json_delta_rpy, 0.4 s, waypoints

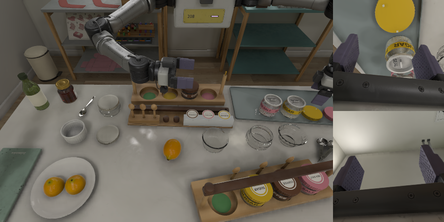R 594 -107 248, 11 99 0, -99 11 0, 94. L 541 428 106, 0 0 -100, 90 -44 0, 90. Base. Camera 1133 -179 646, -68 -1 -74, -1 100 -1

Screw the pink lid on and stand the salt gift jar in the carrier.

{"right": {"position": {"x": 0.4, "y": 0.2, "z": -0.3}}, "left": {"position": {"x": 13.2, "y": 76.0, "z": -18.8}, "rotation": {"roll": 0.5, "pitch": 0.1, "yaw": 22.8}}, "base": {"forward": -0.1, "left": 0.1, "turn_left": 0.0}}
